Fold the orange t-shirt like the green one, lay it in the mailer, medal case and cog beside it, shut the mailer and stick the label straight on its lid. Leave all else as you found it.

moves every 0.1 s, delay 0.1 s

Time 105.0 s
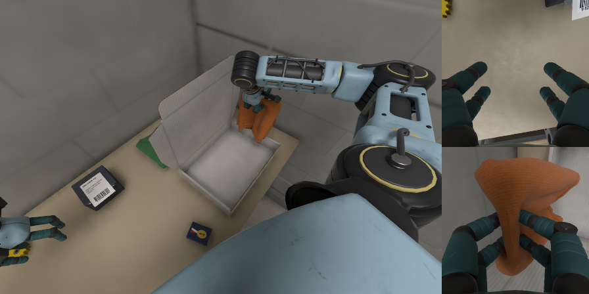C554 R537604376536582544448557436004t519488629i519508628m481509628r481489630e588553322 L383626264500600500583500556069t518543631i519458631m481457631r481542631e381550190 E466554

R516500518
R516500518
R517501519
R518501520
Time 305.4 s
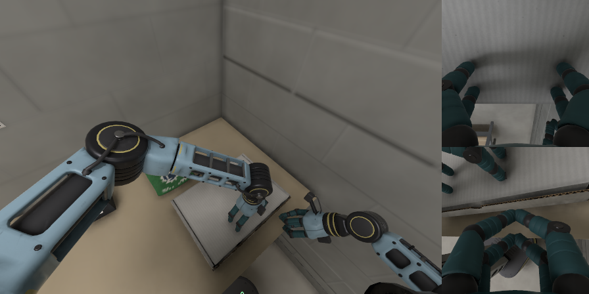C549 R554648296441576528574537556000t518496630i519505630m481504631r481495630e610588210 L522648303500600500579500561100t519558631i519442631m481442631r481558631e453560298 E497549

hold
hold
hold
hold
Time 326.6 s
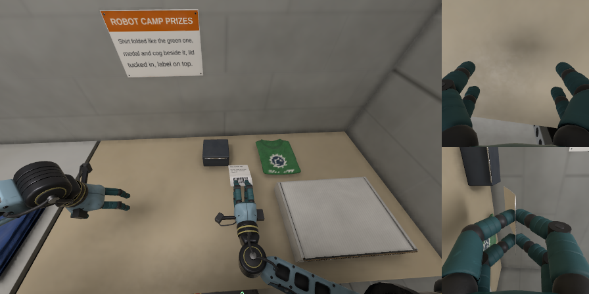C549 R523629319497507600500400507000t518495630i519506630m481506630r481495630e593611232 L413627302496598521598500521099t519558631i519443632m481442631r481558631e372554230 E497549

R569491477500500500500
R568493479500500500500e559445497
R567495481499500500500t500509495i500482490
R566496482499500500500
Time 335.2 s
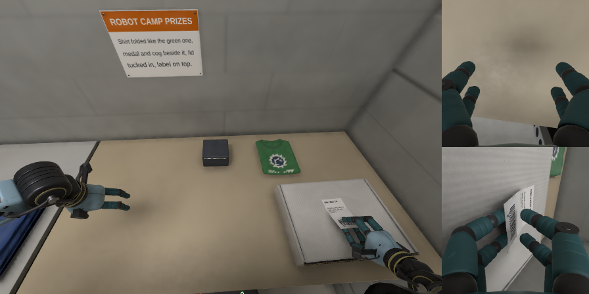C549 R605644292496563577498423563012t519485631i519513630m481513631r481485631e622534255 L413627302496598521598500521099t519558631i519443632m481442631r481558631e372554230 E497549

R500498490496500500500t500504498i500494498m500494498r500507498
R501498491496500500500m500498500r500502500
R501498492t500499501i500501501m500501501r500498501
R501498494497500500500t500498502i500503502m500502501r500497502
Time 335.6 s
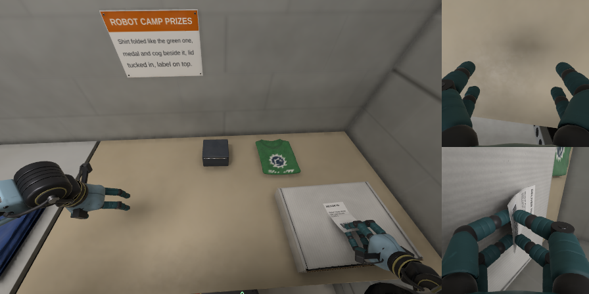C549 R605644289496567574497426567000t519489629i519505628m481507629r481491629e622532256 L413627302496598521598500521099t519558631i519443632m481442631r481558631e372554230 E497549

Ri500504502m500502501e497497505
R500499497m500502501
hold
Ri500501501
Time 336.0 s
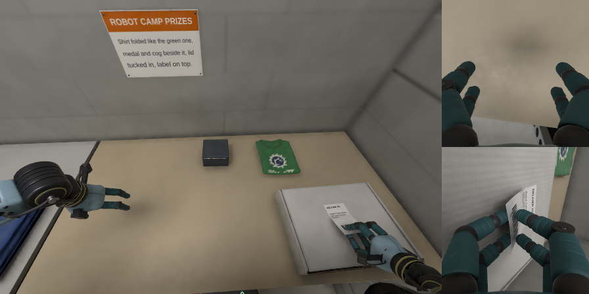C549 R605643288496568573497427568005t519487631i519509630m481508630r481488631e621531258 L413627302496598521598500521099t519558631i519443632m481442631r481558631e372554230 E497549

Rm500501501
hold
Ri500501500r500499500
hold
R500498501498500499500i500501500r500499500
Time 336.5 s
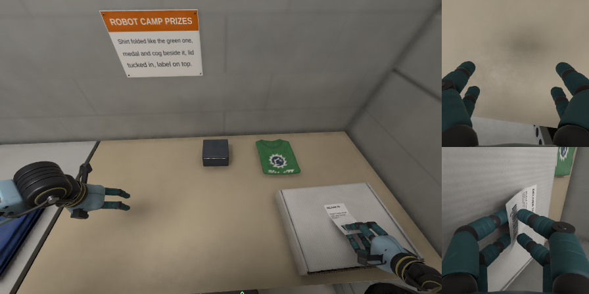C549 R605643288496568573497427568006t519487631i519510631m481510631r481488631e621531258 L413627302496598521598500521099t519558631i519443632m481442631r481558631e372554230 E497549

R500497502495500499500t500499500m500501500
R500496503493500499500t500496500i500503500m500503500r500497500
R499497503491500500500t500499500i500501500m500501500r500499500
R499498504490499500500t500497500i500503500m500503500r500498500
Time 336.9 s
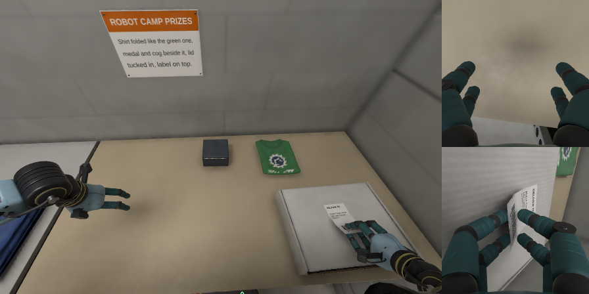C549 R605643288497572569497431572010t519485631i519511631m481511631r481487631e619528260 L413627302496598521598500521099t519558631i519443632m481442631r481558631e372554230 E497549

R499498504490499500500t500494500i500507500m500507500r500494500
R500499504489499499500t500491500i500509500m500510500r500490500e491484503
R500499504488499499500t500492500m500508500e492483500
R499499504487499499500t500491500i500508500m500508500r500489500e493484497
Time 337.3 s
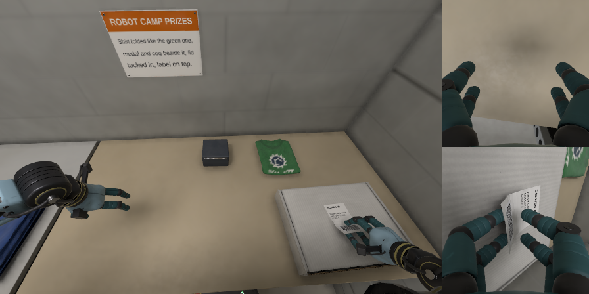C549 R605643290497579561496439579023t519478631i519518631m481518631r481480631e616523261 L413627302495598521598500521099t519558631i519443632m481442631r481558631e372555230 E497549

R499499504486500499500t500490500i500508501m500508501r500489500e493484497
R499499505486500499500t500491500m500506501r500490500e493486498
R500500505485499499500t500491499i500507500m500507500r500490499e492487501
R500500506485499500500e491489505
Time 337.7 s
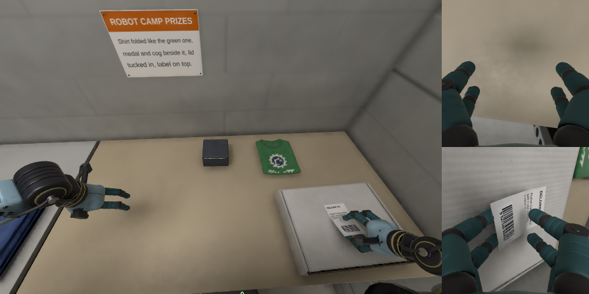C549 R605643291498587549495451587042t519468631i519526631m481526632r481469631e614518261 L413627302495598521598500521099t519558631i519443632m481442631r481558631e372554230 E497549

R500500506484499500500t500494500i500506500m500506500r500492500e489490511
R499501506484499499500t500496500m500504500r500495500e487492516
R499501506484499499500t500495500i500505500m500505500r500494500
R498502506485499499500t500497500i500504500r500497500
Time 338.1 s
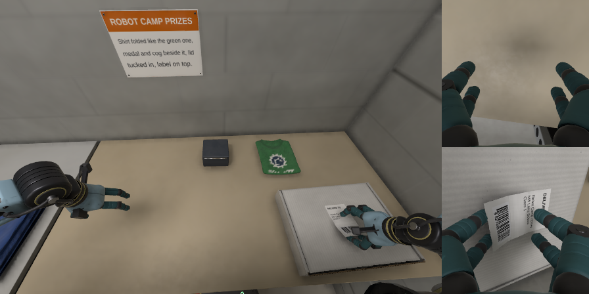C549 R605643293498594533494467594054t519461630i519531631m481531631r481462630e610516265 L413627302495598521598500521099t519558631i519443632m481442631r481558631e372555230 E497549

R499503506486500499500t500496500i500505500m500505500r500496500
R499503506486500499500t500498500r500498500
R499504505487500499500t500497500i500505500m500505500r500497500
R499504504488499499500r500499501
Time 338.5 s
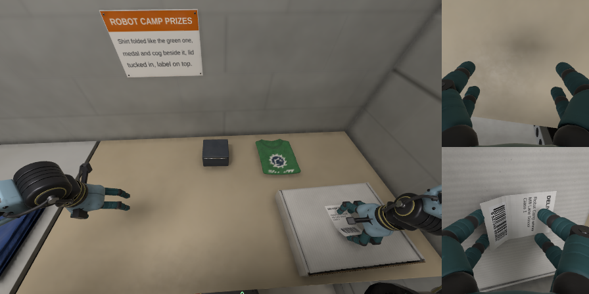C549 R605644294499598518493482598062t519457630i519536631m481536631r481458630e604515273 L413627302495598521598500521099t519558631i519443632m481442631r481558631e372554229 E497549

R499504504489499499500t500498501i500504500m500504500r500498501
R499504504489499499500
R499504504490499500500t500498501i500503500m500504500
R498504504491500500500
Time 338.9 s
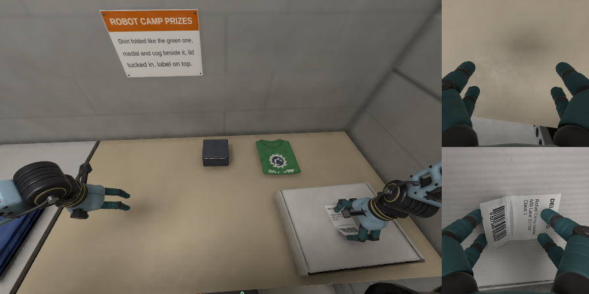C549 R605646296500600506492494600069t519455631i519540631m481540631r481455631e599516280 L413627302496598521598500521099t519558631i519443632m481442631r481558631e372555230 E497549

R499505503492500500500t500502500i500495500m500495500r500504500e493507511
R500505501494500499500t500508500i500488499m500487499r500512500e496506508
R500505500t500514499i500479497m500479497r500521499e500506505
R501504499t500514499i500480496m500479496r500523498e501505503
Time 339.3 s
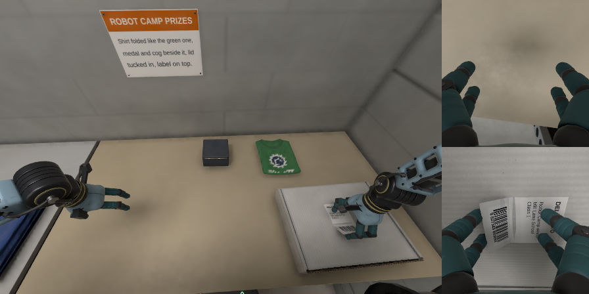C549 R605647296500600497492503600059t519458631i519534631m481534631r481458631e597518283 L413627301496598521598500521099t519558631i519443632m481442631r481558631e372554229 E497549

R501504500t500505499i500492498m500492498r500511499e501504502
Rt500508499i500492499m500491499r500512498e501504502
R500503499i500496501m500496501r500507499
Rt500504500i500498501m500499501r500505500
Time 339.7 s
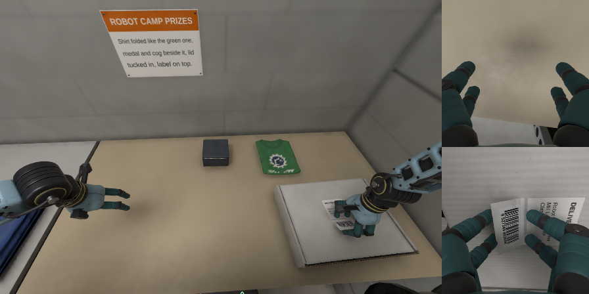C549 R605648296501600496492504600032t519471630i519520628m481519629r481473630e597519283 L413627302496598521598500521099t519558631i519443632m481442631r481558631e372554229 E497549

Rt500502500m500500501
Ri500501501m500501501
Rm500501501
Ri500501501m500502501r500500501
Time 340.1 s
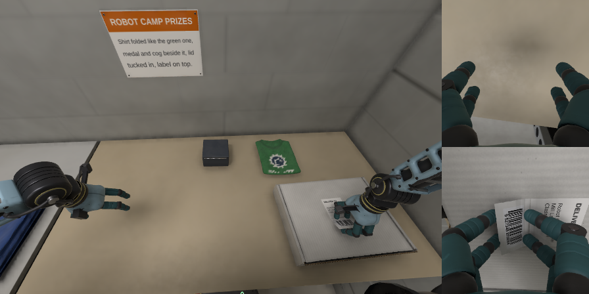C549 R605649296500600497492503600028t519474630i519518629m481518629r481475630e597519283 L413627302496598521598500521099t519558631i519443632m481442631r481558631e372555230 E497549

Rt500500501i500502501r500499500
Rt500499501m500503501
R500501499499500500500r500499500
R500502499498500500500
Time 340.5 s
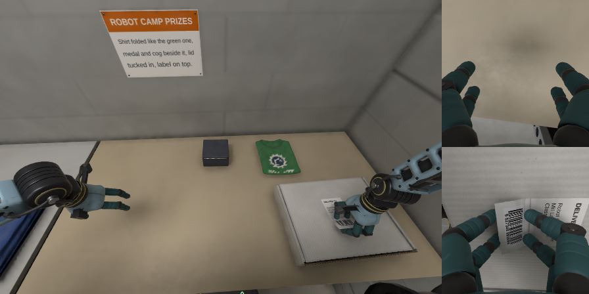C549 R605649296500600497492503600029t519474631i519518630m481518630r481475630e598519283 L413627302496598521598500521099t519558631i519443632m481442631r481558631e372555230 E497549

hold
R500503498498500500500t500499500i500503501m500503501r500499500
Rt500495501i500508502m500509502r500494501
Rt500487500i500519502m500519502r500486501
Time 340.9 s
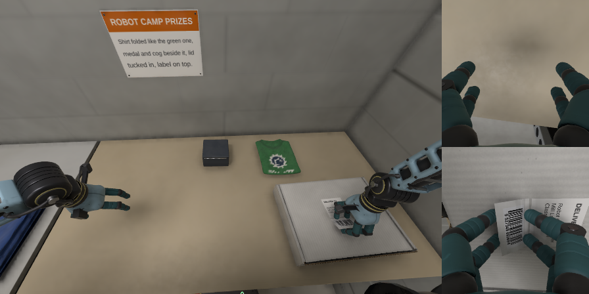C549 R605649296501600495492505600029t519473631i519518630m481518630r481475631e597519284 L413627302496598521598500521099t519558631i519443632m481442631r481558631e372554230 E497549

Rt500483500i500526502m500526502r500481501
Ri500528501m500528501r500481500
Ri500527500m500527500
Rt500497500i500523499m500523499
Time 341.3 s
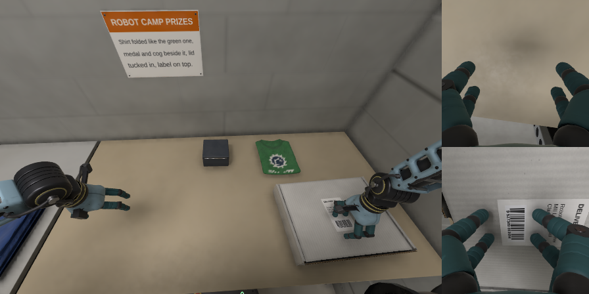C549 R605648296501600495492505600062t519457631i519535631m481535631r481458632e598519285 L413627302496598521598500521099t519558631i519443632m481442631r481558631e373555231 E497549

Ri500520498m500519498r500498500
Ri500515498m500515498
R502504500498500500500
Ri500504500m500505500
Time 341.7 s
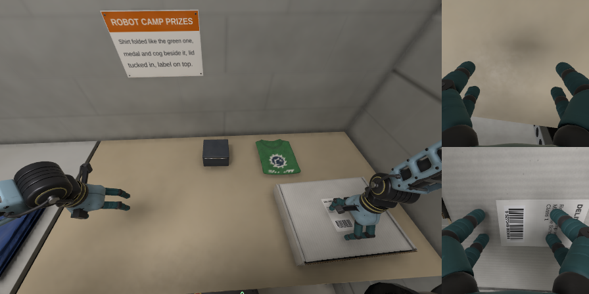C549 R605649296501600496492504600083t519455631i519554630m481552630r481455631e598519284 L413627302496598521598500521099t519558631i519443632m481442631r481558631e372555230 E497549

Ri500500501m500501501
R501503500i500497501m500499501
Ri500495501m500498501
Ri500493501m500496501
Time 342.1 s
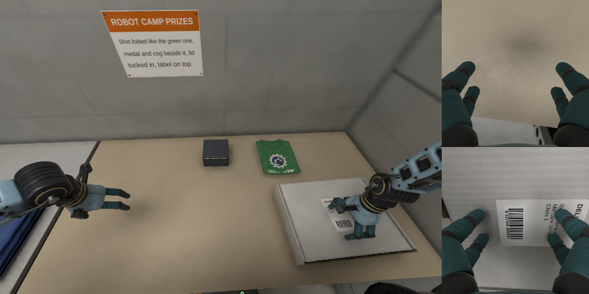C549 R605649296501600496492504600084t519455631i519555630m481552630r481455631e598519284 L413627302496598521598500521099t519558631i519443632m481442631r481558631e373555230 E497549

R501503499i500491502m500496502
R501501499i500490502m500495502
R501499498499500501500i500489502m500494502
R501497498i500490501m500494501
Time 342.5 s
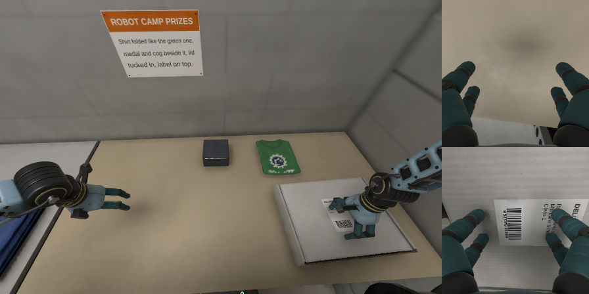C549 R605648296501600496492504600078t519455631i519550631m481550631r481455631e598519284 L413627302496598521598500521099t519558631i519443632m481442631r481558631e372554230 E497549

R501496499t500504500m500493500r500505500
R501494502500499500500m500490500
R500493505502499500500t500510500i500491500m500489500r500510500
R499493507t500511500i500489500m500489500r500511500
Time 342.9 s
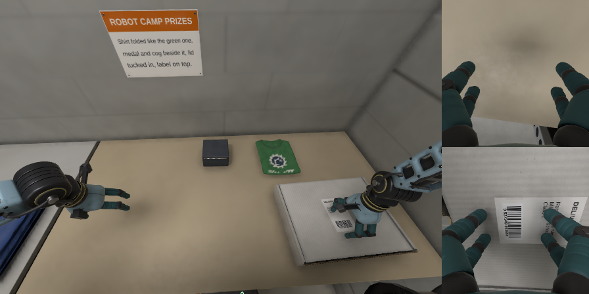C549 R605647297500600496491504600065t519460631i519541632m481540631r481459631e597518282 L413627301496598521598500521099t519558631i519443632m481442631r481558631e372555229 E497549

R499494509503500500500t500503500i500495500m500496500r500505500
R499496509t500512498i500482497m500482497r500519497
R499497509503500500500t500509500i500491500m500491500r500509500
R499499508t500512500i500488500m500488500r500512500
